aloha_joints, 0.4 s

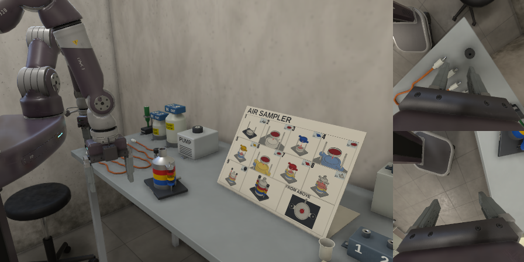R joints -24 20 24 121 0 15 86, 331 -66 149, 0 0 -100, 89 46 0, 92. L joints 89 35 36 93 2 17 -102, 67 550 59, 1 -1 -100, 19 98 -1, 44. Torso joints 812. Base. Camera 556 -794 523, 1 95 -31, 100 -2 -3
[1.557, 0.608, 0.636, 1.615, 0.030, 0.288, -1.772, 0.47, -0.419, 0.356, 0.414, 2.104, 0.006, 0.262, 1.509, 0.98, 0.812, 0.000, 0.000, 0.000]

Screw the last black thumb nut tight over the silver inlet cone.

[1.619, 0.699, 0.600, 1.512, -0.004, 0.333, -1.611, 0.47, -0.418, 0.356, 0.414, 2.105, 0.004, 0.261, 1.510, 0.98, 0.812, 0.000, 0.000, 0.000]
